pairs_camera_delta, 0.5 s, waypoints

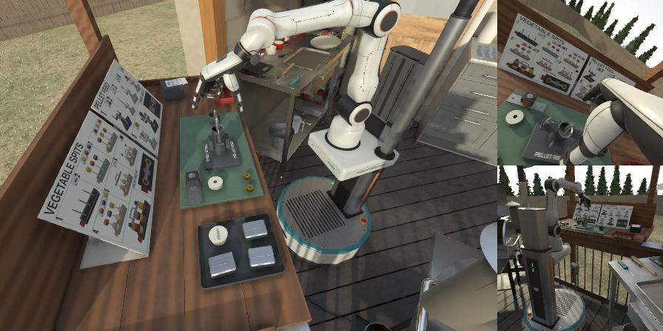R -113 -210 855, -8 75 65, -100 -7 -4, 99, tips 21 -15 175, 21 149 176, 9 62 106, -14 57 94, -30 56 85. Base. Camera 1649, 0 -70 -71

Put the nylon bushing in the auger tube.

position x=+2 y=+5 z=-19 rotation rx=-0.6 ry=+7.0 rz=+5.2 grip=-27 thumb thumb_x=+0 thumb_y=+19 thumb_z=+2 index index_x=+0 index_y=-20 index_z=+2 middle middle_x=+0 middle_y=+0 middle_z=+0 ring ring_x=+0 ring_y=+0 ring_z=-1 little little_x=+0 little_y=+0 little_z=+0 | base forward=+0 left=+0 turn_left=+0.0
